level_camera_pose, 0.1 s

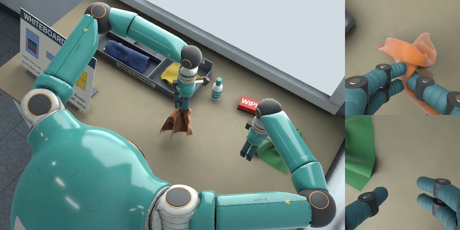R 299 1134 575, 0 100 -1, -60 -1 -80, 34, tips 0 -26 146, 12 25 147, -12 25 147. L 60 1109 726, -8 99 -11, 20 -10 -97, 0, tips 0 12 145, 12 -3 146, -12 -5 147. Base. Camera 1264, 2 85 53, 100 -3 0
R575783394500600499440499420034t500500500i500500500m500500500 L515777432492599489520490403000t500500500i500500500m500500500 B500500500

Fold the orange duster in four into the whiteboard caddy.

L512778436490598486507487401000t500475487i500519489m500520489
